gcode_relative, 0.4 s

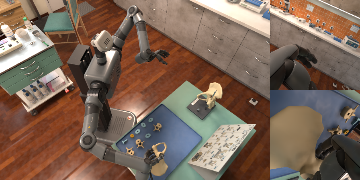R 523 -414 142, 64 74 -21, -60 30 -74, 44, tips 18 8 124, 25 66 125, 6 72 125, -16 80 121. L 457 240 355, 86 2 -51, 3 -100 0, 72, tips 17 -2 123, 28 -91 124, 6 -90 125, -17 -91 121. Base. Camera 497 -776 1389, -16 55 -82, 97 24 -3

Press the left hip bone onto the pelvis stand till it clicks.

T1 G91 G1 X-23.2 Y17.1 Z13.0 A-1.3 B-19.2 C7.2 S29.1
T2 G91 G1 X0.0 Y0.0 Z0.0 A0.0 B0.0 C0.0 S71.9
